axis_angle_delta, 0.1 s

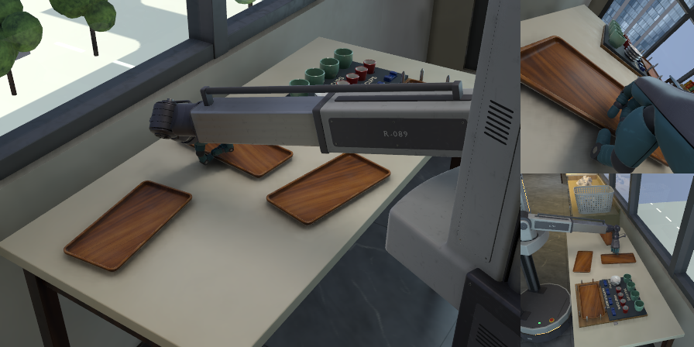R 731 224 828, 4 -20 -98, 18 -96 21, 5, tips 18 30 104, 18 65 105, 6 36 87, -9 32 78, -18 32 70. Base. Camera -576 891 1755, 71 -43 -56, -53 -85 -2

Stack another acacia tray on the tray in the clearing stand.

position: 0.0 0.0 -0.7; gripper: 0.2; thumb: 0.0 0.3 0.0; index: 0.0 -0.3 0.0; middle: 0.0 0.0 0.1; ring: 0.0 0.0 -0.1; little: 0.1 0.0 0.0
